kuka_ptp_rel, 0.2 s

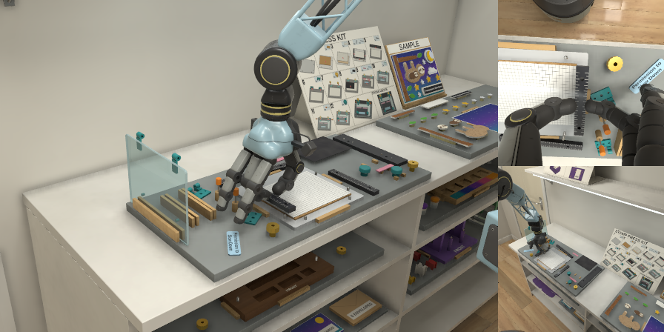R joints -17 40 23 107 -25 37 -52, 587 363 912, 0 0 -100, -29 96 0, 12, tips 0 -19 158, 30 108 170, 0 16 160, -30 105 171. Torso joints 539. Base. Camera -283 802 1439, 83 -37 -43, -39 -92 3

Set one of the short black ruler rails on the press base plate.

PTP_REL {A1 -0.18, A2 0.44, A3 -0.27, A4 0.14, A5 -0.26, A6 -0.60, A7 0.22}
GRIP(0.0)
